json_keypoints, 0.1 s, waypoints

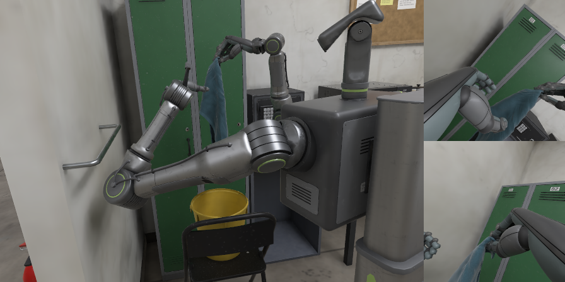R 678 67 1381, 53 56 -64, 60 28 75, 0, tips 21 47 149, 27 63 150, 8 60 151, -15 57 145, -32 60 130. L 605 211 1282, 43 -89 -15, -90 -41 -12, 76, tips 18 -9 148, 25 -102 149, 5 -103 149, -15 -103 145, -33 -106 130. Camera -438 673 1400, 86 -42 -29, -46 -89 -6
{"right": {"points": [614.4, -0.2, 1457.3, 672.0, 64.2, 1373.5, 684.0, 69.8, 1388.4], "thumb": [21.3, 47.1, 148.7], "index": [27.1, 62.7, 150.4], "middle": [8.3, 59.6, 150.6], "ring": [-14.7, 57.1, 145.0], "little": [-32.5, 59.8, 130.3]}, "left": {"points": [554.0, 317.4, 1299.9, 562.3, 190.7, 1276.0, 648.6, 230.3, 1287.2], "thumb": [18.0, -9.2, 147.8], "index": [24.9, -102.4, 148.9], "middle": [4.9, -102.7, 148.9], "ring": [-14.8, -103.2, 144.7], "little": [-33.0, -105.6, 130.0]}}

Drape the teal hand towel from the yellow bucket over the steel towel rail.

{"right": {"points": [614.9, -1.1, 1457.2, 672.6, 63.3, 1373.3, 684.5, 69.0, 1388.3], "thumb": [22.1, 85.3, 129.5], "index": [22.6, 39.6, 140.1], "middle": [5.8, 47.7, 143.8], "ring": [-14.7, 57.8, 145.0], "little": [-32.4, 59.8, 130.3]}, "left": {"points": [554.6, 317.1, 1300.5, 562.7, 190.7, 1275.5, 648.9, 229.9, 1287.3], "thumb": [18.1, -8.9, 147.8], "index": [24.8, -102.7, 148.9], "middle": [4.9, -102.9, 149.0], "ring": [-14.8, -103.4, 144.7], "little": [-32.9, -105.6, 130.0]}}
